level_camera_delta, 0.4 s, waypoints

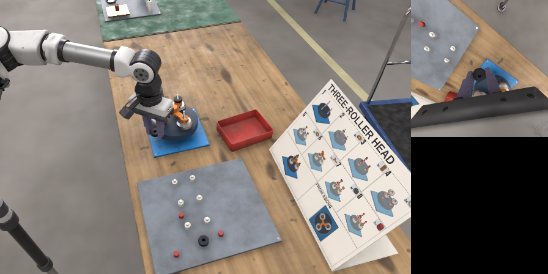R -142 702 694, 0 100 0, -91 0 41, 27. Base. Camera 842, 0 72 69, 100 -1 0

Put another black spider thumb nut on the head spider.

R499475555501449500490 B500500500
